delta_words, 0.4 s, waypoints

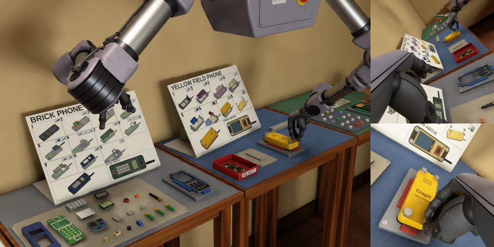R 414 709 1645, 0 100 -1, -49 1 87, 5, tips 15 34 124, 21 57 125, 5 53 124, -12 43 56, -28 40 51. L -222 479 1300, 14 99 11, -64 17 -75, 96, tips 15 12 123, 26 -105 124, 5 -106 125, -16 -106 122, -40 -102 103. Base. Camera 767, -1 36 93, 100 3 0

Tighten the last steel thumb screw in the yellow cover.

R left 1 tipaway 1 cw 36 close 5t501509498i499493497m500497498r500500500l500499501 L right 0t500500500m500500500
